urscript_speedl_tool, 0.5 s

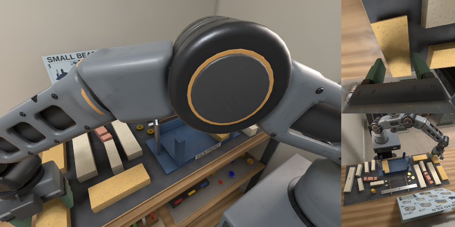R -273 359 160, 0 100 0, 85 0 52, 67. Base. Camera 410, -1 57 82, 100 1 0

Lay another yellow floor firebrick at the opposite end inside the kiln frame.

speedl(in_tool([0.000, 0.000, 0.020, 0.02, 0.00, 0.00]), a=5)
rq_move(137)
set_base([0.000, 0.000, 0.000])
